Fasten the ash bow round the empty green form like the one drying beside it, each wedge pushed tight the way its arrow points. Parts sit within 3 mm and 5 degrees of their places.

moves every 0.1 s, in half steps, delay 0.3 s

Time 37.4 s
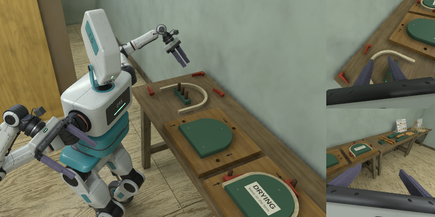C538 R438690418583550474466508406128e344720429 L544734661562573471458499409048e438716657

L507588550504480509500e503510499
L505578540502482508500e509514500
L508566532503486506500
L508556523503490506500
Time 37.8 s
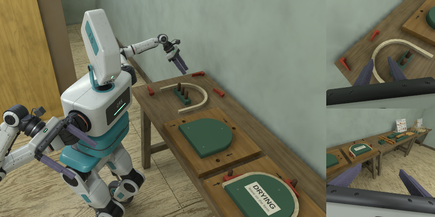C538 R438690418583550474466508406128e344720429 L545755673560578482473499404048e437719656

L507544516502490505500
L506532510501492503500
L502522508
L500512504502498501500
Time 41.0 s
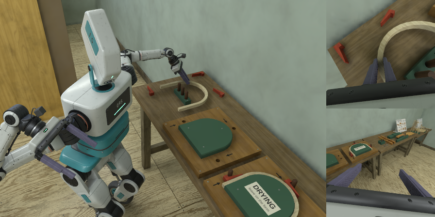C538 R438690418583550474466508406128e344720429 L553780682557582493486501401018e446722657

L536432426
L541446418e525486505
L546458409e537492504
L546468404e544490504
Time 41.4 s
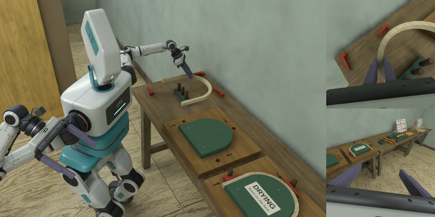C538 R438690418583550474466508406128e344720430 L556765676557582493486501401018e447717658

L547478403e549488502
L548486401
L549492399
L547498398
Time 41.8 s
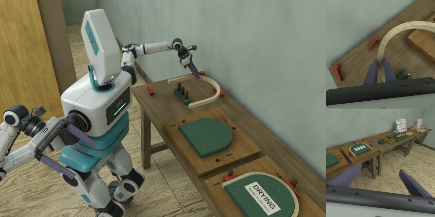C538 R438690418583550474466508406128e344720429 L567753654556582493486501401018e455713659

L546502400
L546506400
L546512400
L545516402
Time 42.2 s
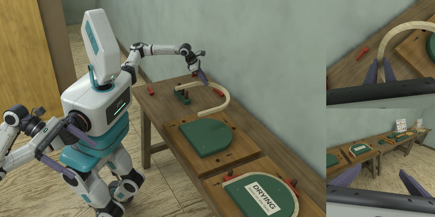C538 R438690418583550474466508406128e344720430 L577752633557582493486501401018e468710659

L542520404
L539524409
L532530422
L523532433498500499500
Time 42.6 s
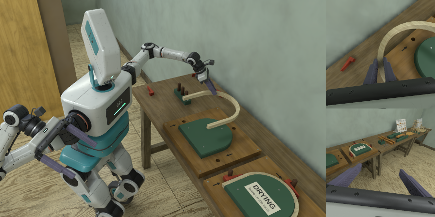C538 R438690418583550474466508406128e344720430 L587754611557582493486501401018e485707655

L515528449
L509526464
L505520478
L502514485
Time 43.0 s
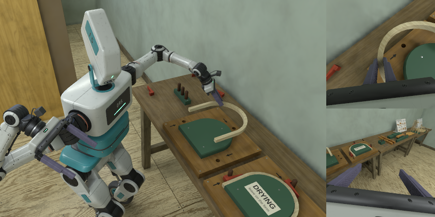C538 R439690418583550474466508406128e344720430 L594761593557582493487501401018e499707647

L499506493
hold
L500498500
hold
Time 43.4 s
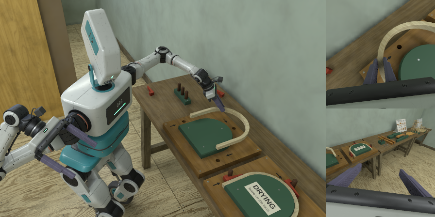C538 R438690418583550474466508406128e344720430 L596766587557582493486501401018e503708645

hold
L497502498
L491506495
L486512492
L483516490
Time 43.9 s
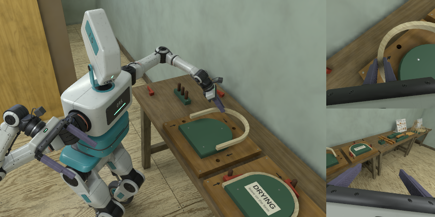C538 R438690418583550474466508406128e344720430 L596766587557582493486501401018e504708644

L481520489
L481522489
L479522488
L478522490
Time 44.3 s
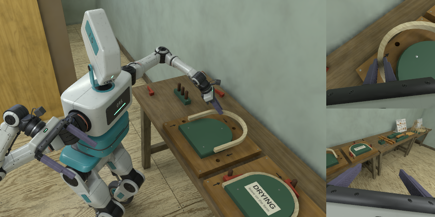C538 R438690418583550474466508406128e344720430 L593769585557582493486501401018e503708645

L478520490
L483518490
L488512493
L491510495500500500510
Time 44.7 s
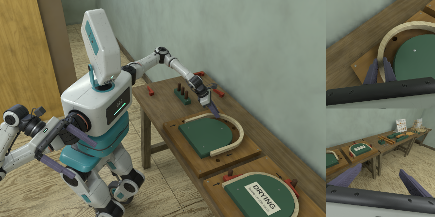C538 R438690418583550474466508406128e344720430 L589774583557582493486501401018e502709645

L497504498500500500509
L498502499
hold
L498500499
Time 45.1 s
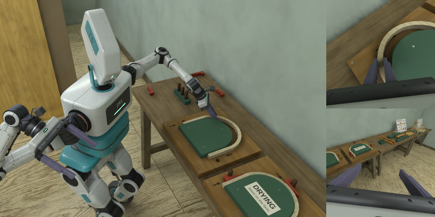C538 R438690418583550474466508406128e344720430 L586777582557582493486501401018e502709646

hold
hold
hold
L500490500
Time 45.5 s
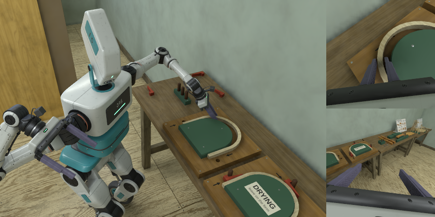C538 R438690418583550474466508406128e344720430 L586777582557582493486501401027e502709646

L502478501
L508468498500498500500
L517466494500496500485
L537472486500492500500
Re500498500 L556480481500488500500e549492461
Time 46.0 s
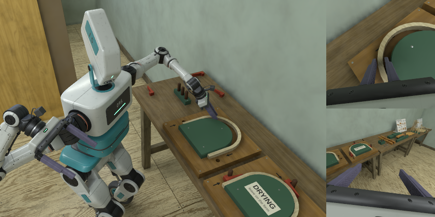C538 R438690418583550474466508406128e344720430 L586776582557582493486501401027e502709646

L574492474500482500500
L586496472500480500500
L587504471500480500500
L583508470499480497500
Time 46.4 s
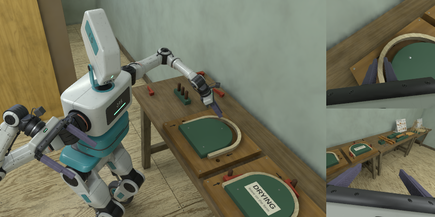C538 R438690418583550474466508406128e344720430 L593769579557582496492500400012e508708641

L568516476499484497500
L549524481500490500500
L525530489500494500500
L502530492
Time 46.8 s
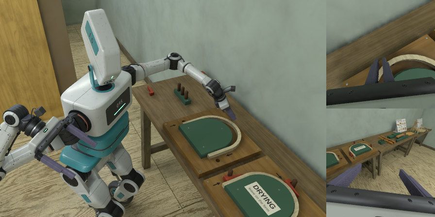C538 R438690418583550474466508406128e344720430 L612769573557582504507500400012e522708625

L484522491499498497500e497500505
L475512488
L471504486
L468504484
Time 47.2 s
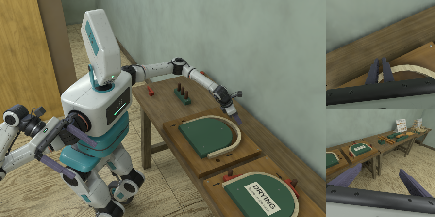C538 R438690418583550474466508406128e344720430 L618775570556582507513500401012e527711617

L468506484
L470506488
L475506491
L480506491
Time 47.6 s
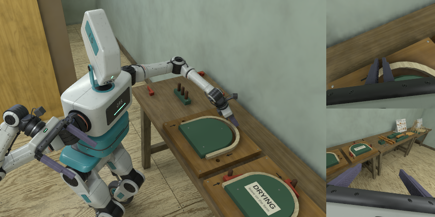C538 R438690418583550474466508406128e344720430 L613776567558581507514499401012e526710619

L483506493
L488506493
hold
hold
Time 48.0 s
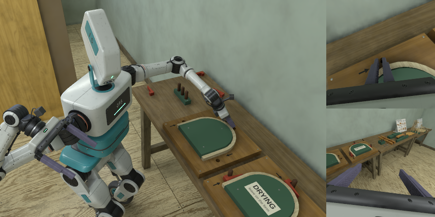C538 R438690418583550474466508406128e344720430 L608776564558581507514499401012e525710620

L493506496
L498502499
L505494503
L510480508
